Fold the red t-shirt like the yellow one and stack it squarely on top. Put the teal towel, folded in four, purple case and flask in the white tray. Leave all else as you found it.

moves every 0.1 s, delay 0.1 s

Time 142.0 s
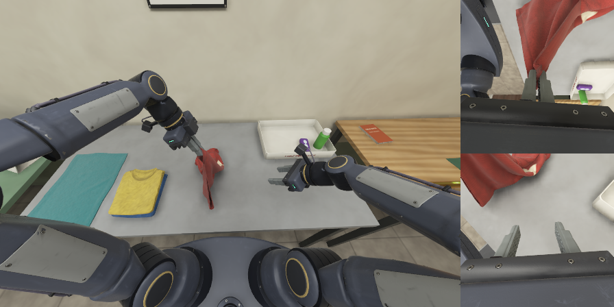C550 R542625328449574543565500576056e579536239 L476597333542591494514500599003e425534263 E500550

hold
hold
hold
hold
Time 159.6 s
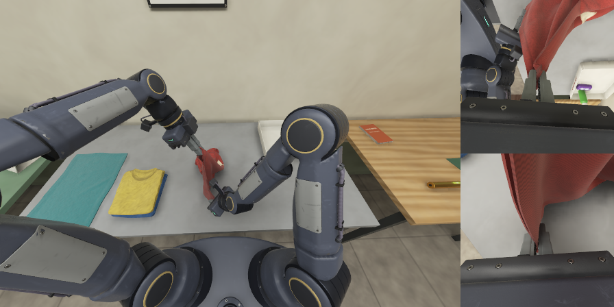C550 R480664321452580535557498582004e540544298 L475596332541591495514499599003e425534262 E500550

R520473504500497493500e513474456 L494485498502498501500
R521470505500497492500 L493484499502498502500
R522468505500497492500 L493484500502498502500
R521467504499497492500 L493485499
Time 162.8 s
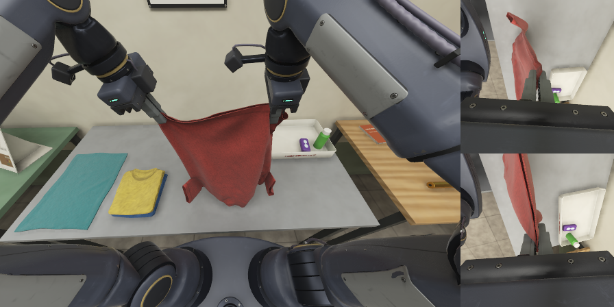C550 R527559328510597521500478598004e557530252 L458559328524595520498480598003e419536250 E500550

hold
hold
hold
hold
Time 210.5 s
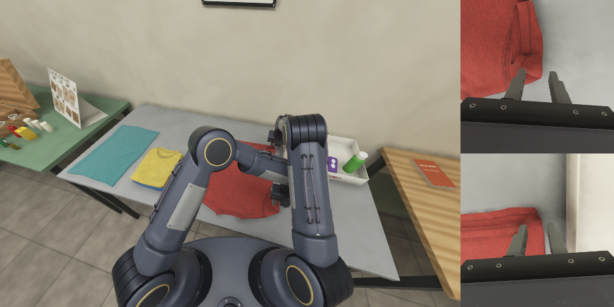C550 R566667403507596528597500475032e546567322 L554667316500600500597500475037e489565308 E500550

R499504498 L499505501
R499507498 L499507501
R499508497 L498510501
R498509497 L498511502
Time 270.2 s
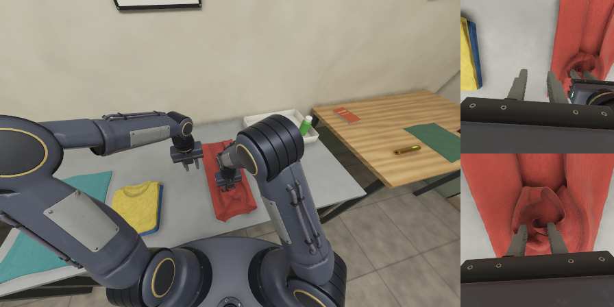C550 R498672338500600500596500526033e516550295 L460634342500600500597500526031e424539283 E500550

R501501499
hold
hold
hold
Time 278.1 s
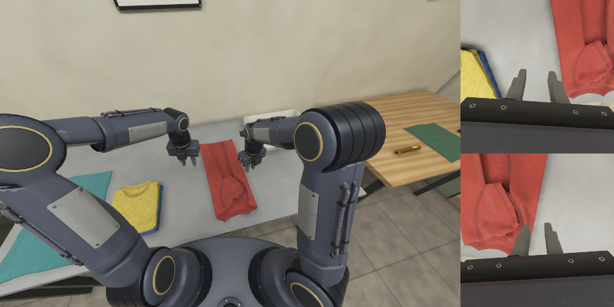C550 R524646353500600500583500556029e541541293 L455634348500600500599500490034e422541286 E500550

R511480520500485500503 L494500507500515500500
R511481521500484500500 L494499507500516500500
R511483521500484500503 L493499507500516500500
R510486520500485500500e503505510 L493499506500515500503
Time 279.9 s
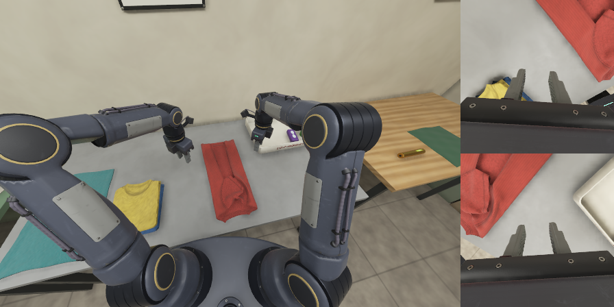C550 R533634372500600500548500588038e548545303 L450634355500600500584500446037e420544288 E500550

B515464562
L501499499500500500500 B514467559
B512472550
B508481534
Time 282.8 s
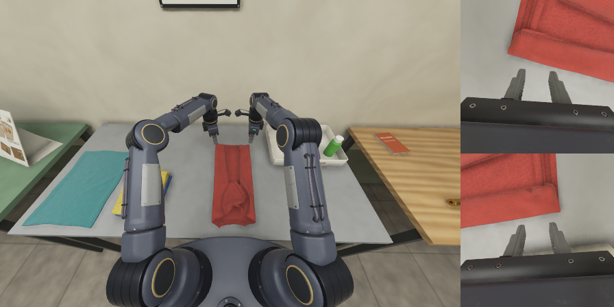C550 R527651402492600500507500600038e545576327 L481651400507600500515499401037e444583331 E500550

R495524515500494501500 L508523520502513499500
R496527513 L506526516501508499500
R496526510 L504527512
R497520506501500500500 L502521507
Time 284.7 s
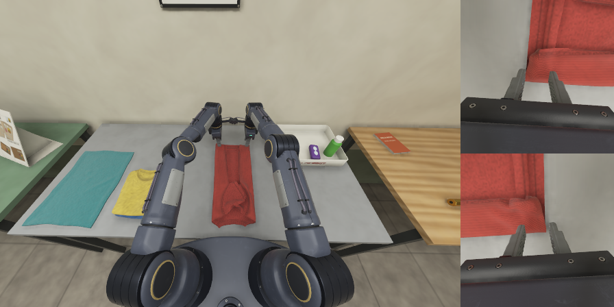C550 R525668410492600500500500600038e542594334 L484668411509600500500500400037e456603336 E500550

R501512499 L498512502501500500500
R501513499500500501500 L499513501
R501511498 L499511500
R500509498 L500509499
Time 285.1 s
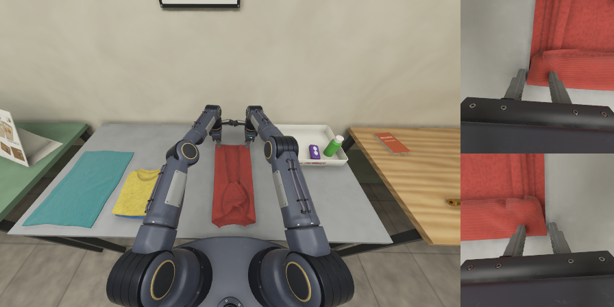C550 R525673410491600500500500600038e543597334 L484673412509600500500500400037e458608336 E500550

R500506498 L500507498
R500504499 L499505498
R500504499 L499504498
hold
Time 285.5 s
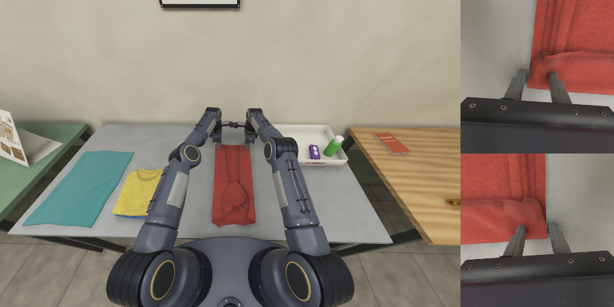C550 R525675410491600500500500600038e542599335 L484675413509600500500500400037e459610336 E500550

R500503498
hold
hold
R500493498 L500494498
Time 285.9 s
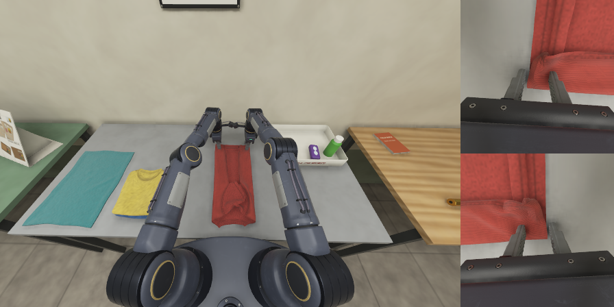C550 R525675411490600500500500600038e542599335 L484675413509600500500500400037e459610336 E500550

R500485498 L500486498
R500486499 L500487498
L499493497
hold
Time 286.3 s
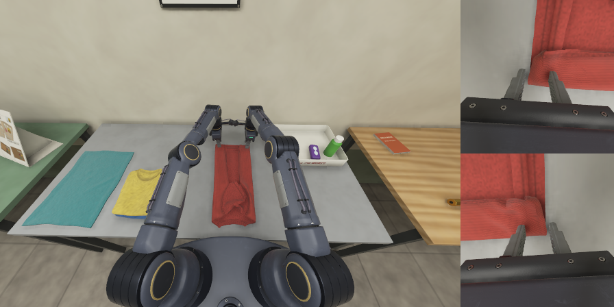C550 R525671410491600500500500600038e542596334 L484671412509600500500500400037e459607336 E500550

L499499498
hold
hold
B501500500
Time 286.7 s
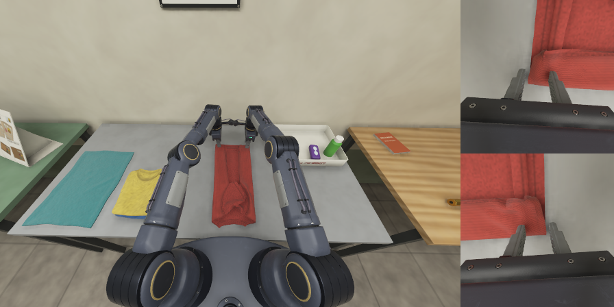C550 R525671410491600500500500600038e542596334 L484671412509600500500500400037e459607336 E500550

R500499498 B508500498
B518500495
B524500494
B520500495
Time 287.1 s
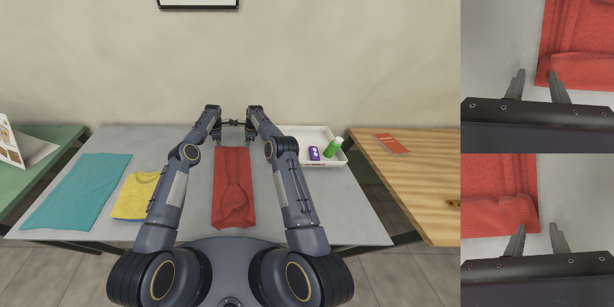C550 R525671410491600500500500600038e542597334 L484671412509600500500500400037e459608336 E500550

hold
hold
hold
R500500498
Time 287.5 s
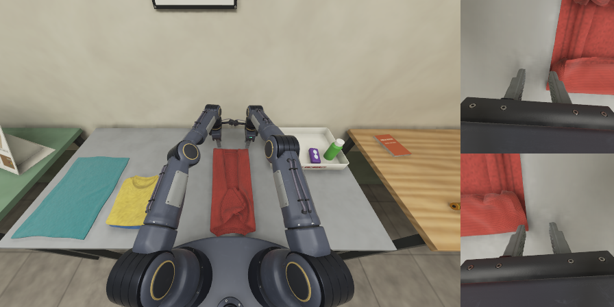C550 R525670410491600500500500600038e543595334 L484671413509600501500501400037e458607336 E500550

hold
hold
hold
R500499496499500500500 L498499495499500500500
R499499493498500499500 L496499491498500501500
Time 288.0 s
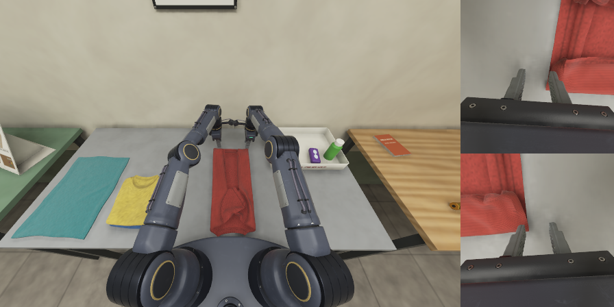C550 R525671410491600500500500600038e542596334 L484671412509600500500500400037e459607336 E500550

R499500489497499498500 L494500486497500501500
R498499485496499498500 L492499483495499502500
R499500483494499497500 L490500481493499502500
R499500484493499497500 L492501482492500503500
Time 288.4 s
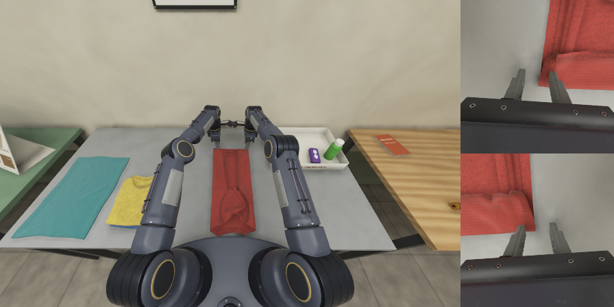C550 R525671406493600494499506600038e541594334 L481671407506600494501494400037e453602336 E500550

R499502489494499497500 L494502487494500502500
R500503494496499498500 L498502493496500501500
R500505496 L499504496
R500506497499500500500 L501506497
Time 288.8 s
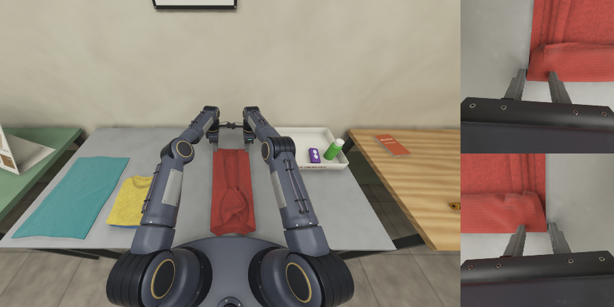C550 R524672402497599487498513599038e540598334 L479672403504599486501486401037e455605336 E500550

R500506498 L500506498
R500505499 L500506498
R500504499 L500504498
R500503498 L499502498
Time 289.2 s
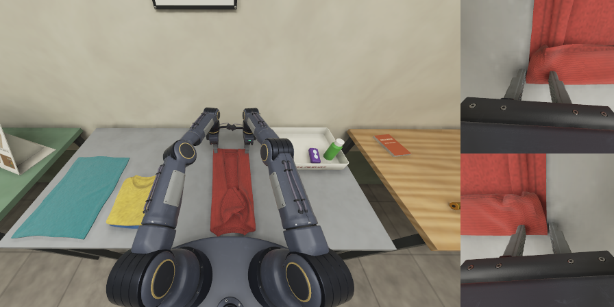C550 R524675402497599486498514599038e540601335 L479675403504599486501486401037e455606336 E500550

hold
L500501498
hold
hold
R501501497500500500495 L500501497500500500496
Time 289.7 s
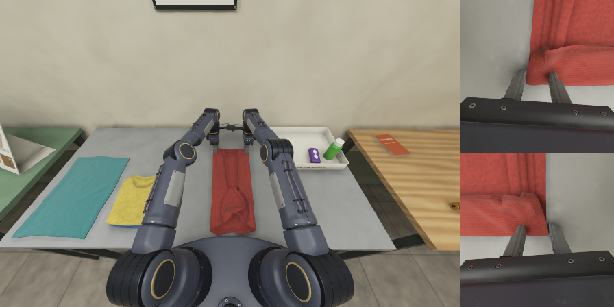C550 R524675402497599486498514599038e540601335 L479675403504599486501486401037e455606336 E500550

R501501496500500500490 L500501496500500500490
R500502495 L500501495
R500502494499500500484 L500502495500500500490
R500502494 L500502495500500500490
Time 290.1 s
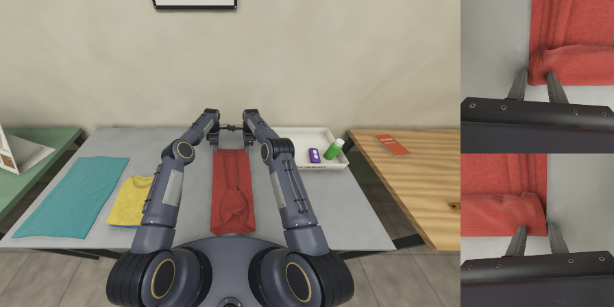C550 R524676402497599486498514599023e540599334 L479676402504599486501486401027e453605336 E500550

R501501496500500500494 L500502496500500500490
R500501496 L500502496
R500502496500500500494 L500502496500500500490
R501501496 L500502496500500500493
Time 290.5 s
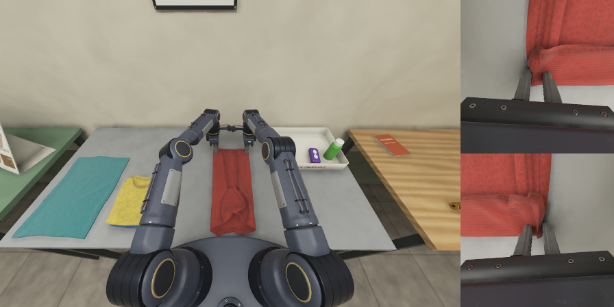C550 R524676401496599486498514599012e540597334 L479675402504599486501486401018e452603336 E500550

R501502496500500500496 L500502496500500500491
R500502495 L499502496
R500501495 L499502495500499500495
L500502495500499500495
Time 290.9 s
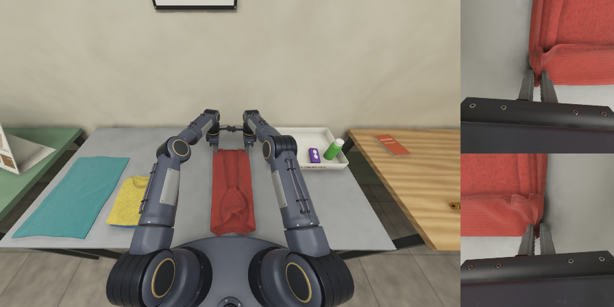C550 R524675399496599486498514599008e541595334 L479675400504599486502486401005e450601336 E500550

R501501496
R501501496 L500501497
L500501497
L500501497500500500490
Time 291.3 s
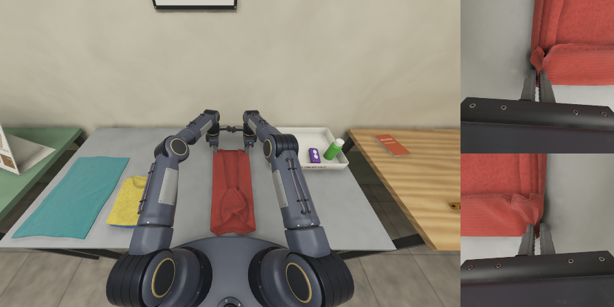C550 R524675399496599486498514599008e541593333 L479675400504599486502486401005e449600336 E500550

hold
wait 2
R500499498 L500499498
R500495497 L500496497
R500489495 L501489495500501501500
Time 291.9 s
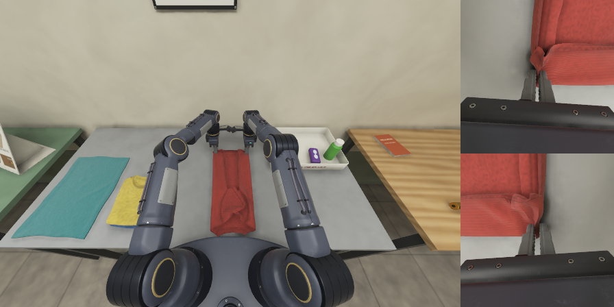C550 R524675399496599486498514599007e541593333 L479675399504599486502486401005e449599335 E500550

R500483493501500499495 L501483494
R501479491 L500478492
R500477489 L500477489
R500477487501501500500 L500477487501500500500
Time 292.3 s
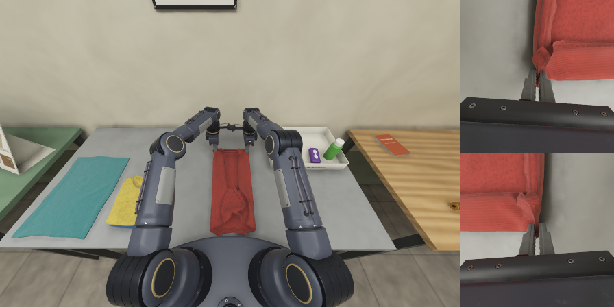C550 R524668396497599487498513599006e542583330 L479668397503599487501486401005e447592334 E500550

R500477485502501501500 L501477485502500499500
R501478483503500501500 L500478483503500499500
R501480481503500501500 L500479481503500499500
R500481480503500501500 L500481480503500499500
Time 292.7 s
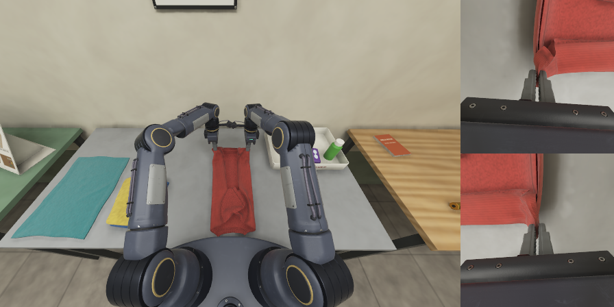C550 R524659390496599490499510600004e544570323 L479659391504599490501490401005e440580329 E500550

R500482480503500501500 L500483479503500499500
R501483480503500500500 L500484479502500500500
R501484479 L501484479502500500500e488482487
R501486478502500500500 L501485478502500500500
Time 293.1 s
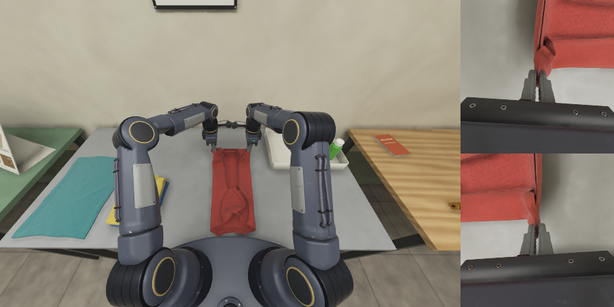C550 R525652382495600494499505600004e547558315 L479652383505600494501494400005e434570323 E500550

R500486477502500500500 L500486478502500500500
R500486476503500500500 L500487476502500500500
R501488477 L500488476502500500500
R501490478502500500500 L500490478502500500500
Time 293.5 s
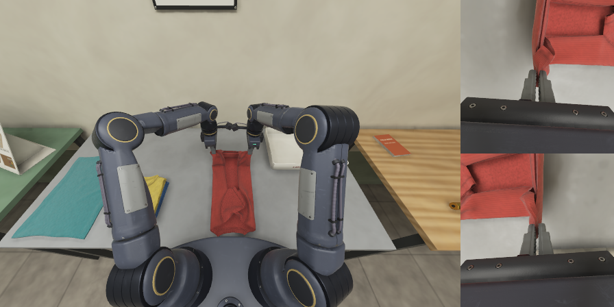C550 R525647372495600498499502600004e549550307 L479647373505600497501497400005e430561316 E500550

R500492481 L501492482502500500500
R500495486501500500500 L501494487
R500497491 L501496491
L500498495
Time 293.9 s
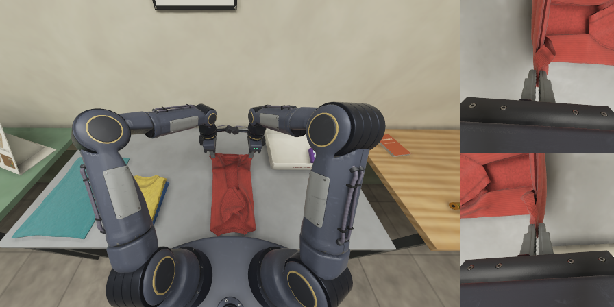C550 R525644366495600500499500600004e551546302 L480644367505600499501499400005e429557312 E500550

hold
R500499499
L500499499501500500500
hold
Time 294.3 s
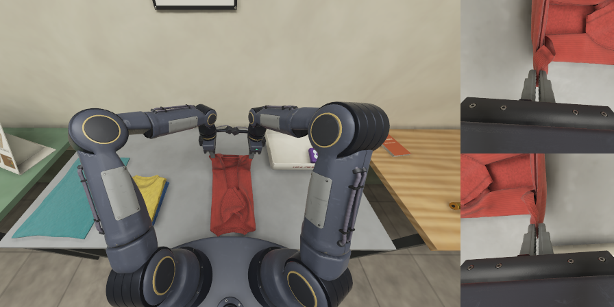C550 R525644365495600500499500600004e551546301 L480644366505600499501499400005e428557311 E500550

hold
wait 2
L501500500
hold
hold
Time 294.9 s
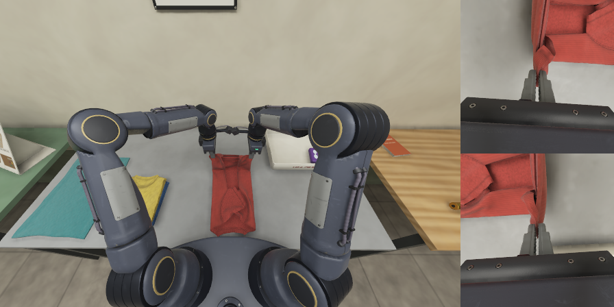C550 R525644365495600500499500600004e551546301 L480644366505600500501500400005e428557311 E500550

hold
hold
B496500500
B484500500
R500499498501500500500 B468499500
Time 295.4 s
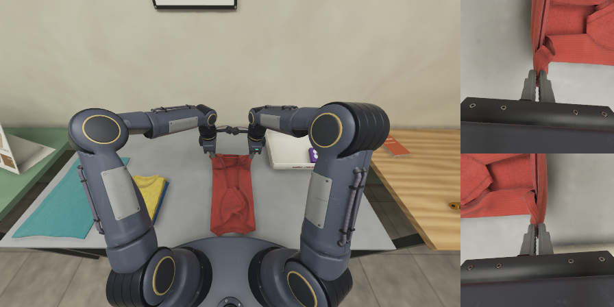C550 R525644364495600499499501600004e551545300 L480644366505600499501499400005e428557310 E500550

B455499500
B447499500
B447499500
B451499500
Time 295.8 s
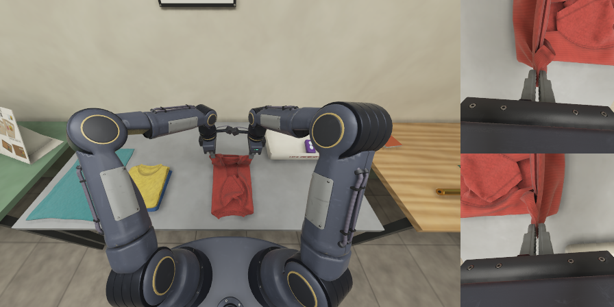C550 R525643365495600500499500600004e551545302 L480643366505600500501500400005e428557311 E500550

R501500501 B462499500
L500500501 B479499500
hold
hold
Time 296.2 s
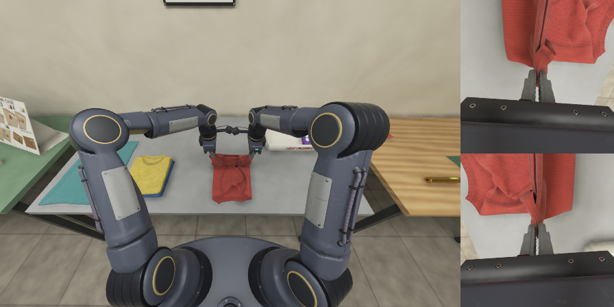C550 R525644366495600500499499600004e551546303 L480644367505600500501500400005e428557313 E500550

hold
hold
hold
hold
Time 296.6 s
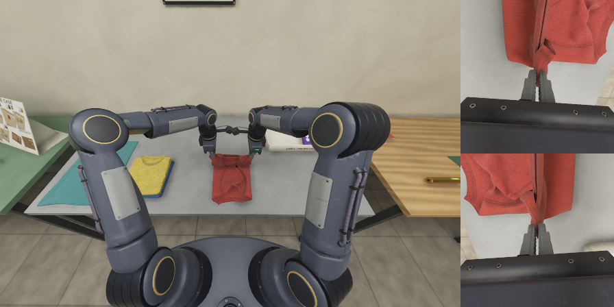C550 R525644365495600500499500600004e551545301 L480644367505600500501500400005e428557311 E500550

hold
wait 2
R500500496 L500500496
R500500494 L500500493
R500502489 L500502488
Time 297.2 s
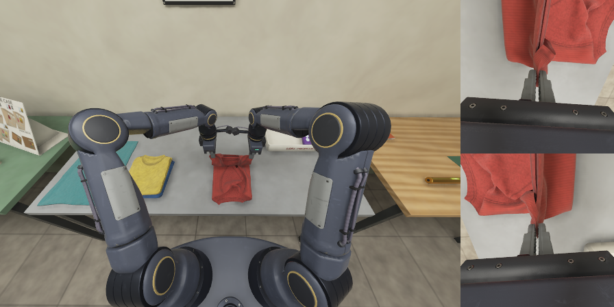C550 R525644364495600500499500600004e551545301 L480644366505600500501500400005e428557311 E500550

R500503485 L501503484
R500506481 L501506480
R499507479 L501507478
R499509479 L500509478
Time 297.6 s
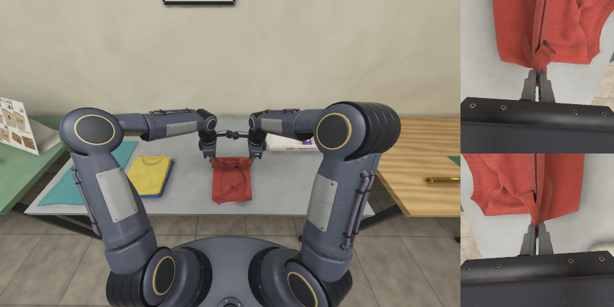C550 R525646358495600500499500600004e552543297 L480646359505600500501500400005e427554308 E500550

R499509479 L501509478
R500510481 L501510480
R500511481 L501511480501500500500
R500513481501500501500 L501513481502500500500
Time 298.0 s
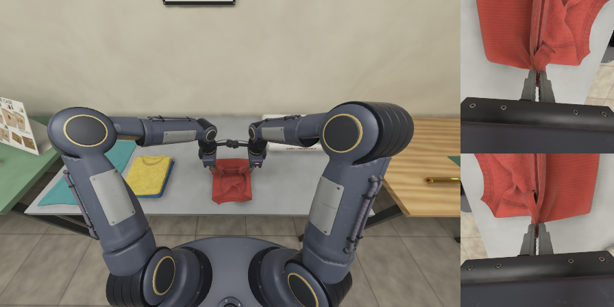C550 R524650350495600500499500600004e553541295 L480650351505600500501500400005e427552305 E500550

R500513482503500501500 L501513482503500500500
R500514483503500500500 L501514483503500500500
R499515484503500500500 L501516484503500499500
R500516486503500500500 L501516486502500500500
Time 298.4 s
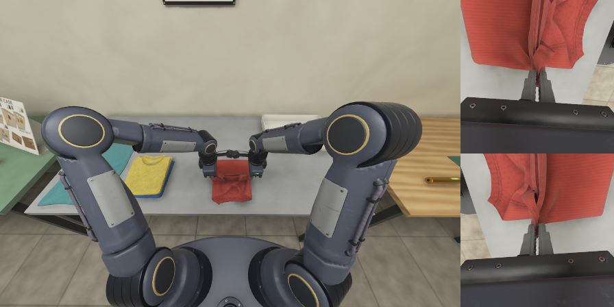C550 R524656343495600504499496600004e552541294 L481656344505600504501504400005e427551304 E500550

R500514488 L501514488502500500500
R500510492501500500500 L501510492
R500506495501500500500 L500506495501500500500
R500503497 L500502497501500500500
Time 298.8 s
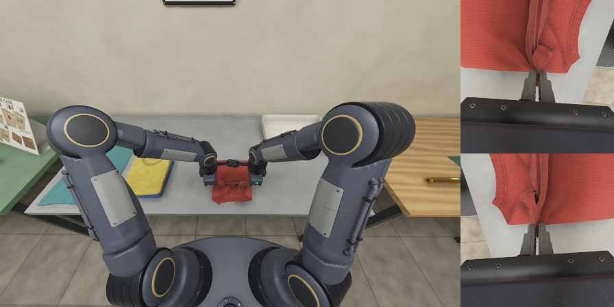C550 R524662339495600506499494600004e551541295 L481662340505600506501506400005e429551305 E500550

hold
R500499499
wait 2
R500500498501500500500 L500501498
R500502497 L501502497501500500500
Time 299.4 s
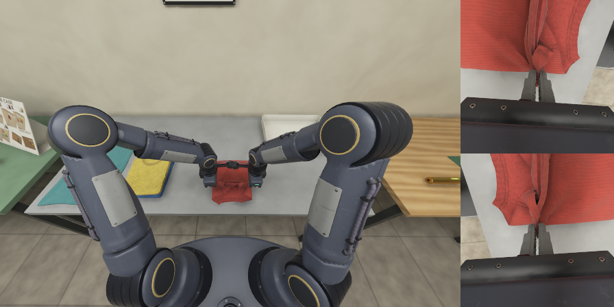C550 R524662339495600507499493600004e550541294 L481662339505600507502507400005e429551305 E500550

R500504495502500500500 L501504495502500500500
R500506492502500500500 L501505493503500500500
R500507490503500500500 L501507491503500500500
R499508490504500500500 L501509490503500500500
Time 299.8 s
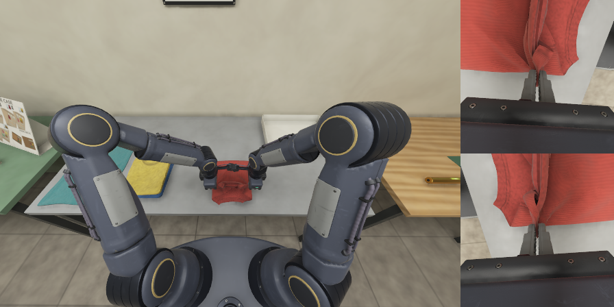C550 R524665337495599509499491600004e549541294 L481664337505599510502510401005e431550304 E500550

R499509491504499500500 L501509491503500500500
R499509492504499500500 L501509492504500500500
R500509493504500500500 L501509493504500501500
R500508493504500500500 L500508493504500501500
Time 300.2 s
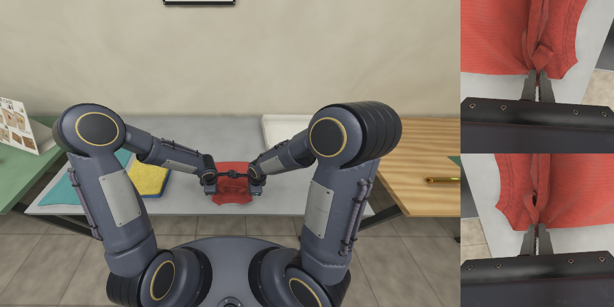C550 R523668333495599515498485599004e544541294 L482669334505599515502515401005e436549305 E500550

R500507495504500500500 L500507494504500500500
R499505496504500500500 L501506495504500500500
R499504497 L501504496503500500500
R499502498501500500500 L501502497
